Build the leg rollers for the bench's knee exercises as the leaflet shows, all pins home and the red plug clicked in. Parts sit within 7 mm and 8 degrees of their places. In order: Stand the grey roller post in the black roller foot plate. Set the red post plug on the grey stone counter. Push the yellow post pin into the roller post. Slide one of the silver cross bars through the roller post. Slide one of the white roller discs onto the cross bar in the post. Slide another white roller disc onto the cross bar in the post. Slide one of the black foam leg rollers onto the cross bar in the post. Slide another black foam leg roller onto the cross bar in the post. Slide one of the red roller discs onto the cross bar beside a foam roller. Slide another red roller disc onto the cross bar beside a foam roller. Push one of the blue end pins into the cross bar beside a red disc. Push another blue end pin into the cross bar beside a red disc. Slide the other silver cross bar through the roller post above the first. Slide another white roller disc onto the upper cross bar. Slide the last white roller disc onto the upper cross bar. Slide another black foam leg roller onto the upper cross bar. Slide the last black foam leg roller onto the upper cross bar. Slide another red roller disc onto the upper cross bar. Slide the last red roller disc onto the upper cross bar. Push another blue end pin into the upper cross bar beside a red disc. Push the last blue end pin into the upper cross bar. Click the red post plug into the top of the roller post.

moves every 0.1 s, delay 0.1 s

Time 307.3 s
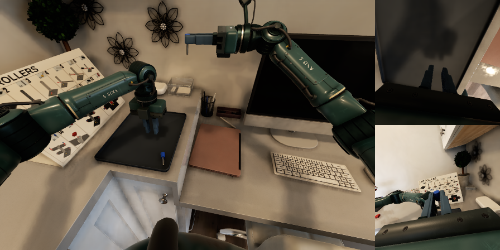C540 R498522368401502514514500599014e592555307 L467597354499600496598500481021e419549300 E493540

hold
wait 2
L507500490496493500500
L513500479492486500500
L519500471488482500500e506502501
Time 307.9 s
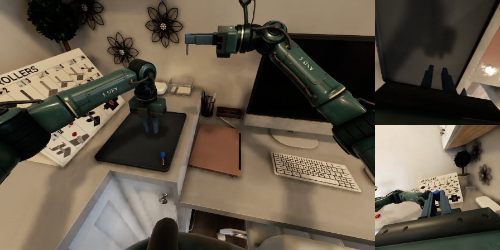C540 R498522368401502514514500599014e592555307 L468596353499600493599500484021e419549300 E493540

L520500469487480500500e504497501
L518500472488482500500e504497502
L513500479491487500500e500498500
R500500500 L507500489495493500500
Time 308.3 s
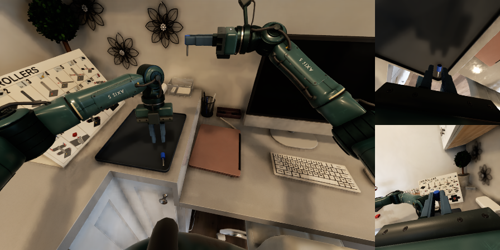C540 R498522368401502514514500599014e592556307 L476597341503597477599500511021e421550300 E493540

hold
L500500500
hold
L500500499
L502501494500498500500
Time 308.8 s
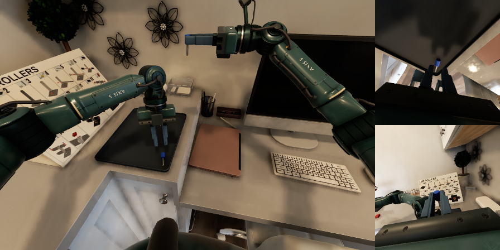C540 R498522368401502514515500599014e592556307 L478596338505596473598500517021e421549300 E493540

L503501489500497500500
L502501491
L501500496500499500500
L500500500
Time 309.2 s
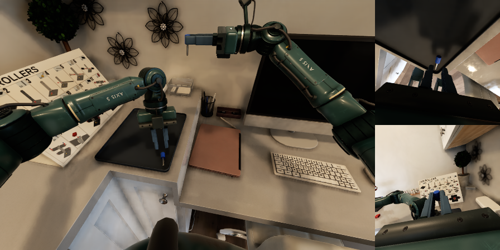C540 R498522368401502514514500599014e592556307 L478597335505596473598500520021e419550300 E493540

hold
hold
hold
L500512500501500500500
L500524500
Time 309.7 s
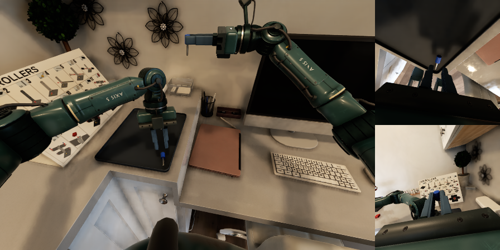C540 R498522368401502515515500599014e592556307 L478597335505596473598500520021e419550300 E493540

L499528500
L500522500
L500513500
hold
